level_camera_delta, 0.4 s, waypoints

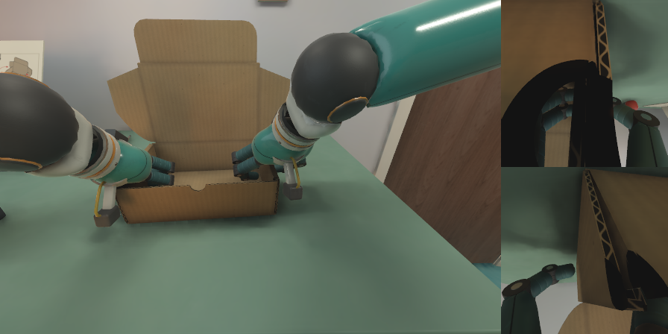R 25 191 342, -21 75 63, -97 -6 -24, 25, tips 0 -21 129, 12 21 130, -12 21 130. L -192 198 327, -4 66 75, -100 -2 -4, 4, tips 0 15 129, 12 -7 130, -12 -7 130. Base. Head -7 28. Camera 221, 0 47 88, 100 0 0

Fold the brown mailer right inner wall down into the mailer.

R500509500497510488491t500506501i500495501m500496501 L498509500505500501496t500492495i500507496m500506497 B500500500
